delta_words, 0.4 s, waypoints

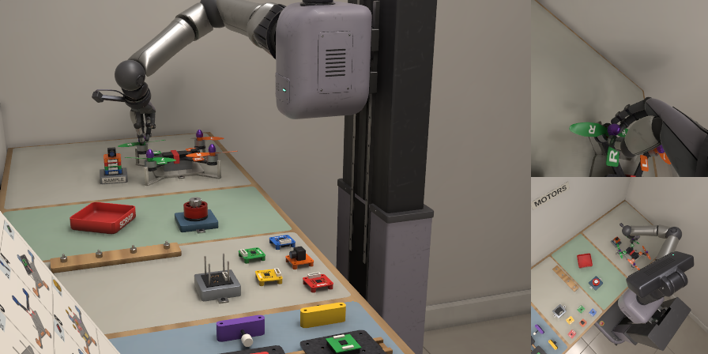R -314 450 1711, -1 100 0, 14 0 99, 13, tips 7 27 103, 19 55 106, 3 51 104, -9 35 48. Base. Camera 523, 0 31 95, 100 1 0

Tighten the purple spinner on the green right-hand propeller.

R left 1 ccw 30 open 5t500498500i499502500m500502500r500500500 B500500500
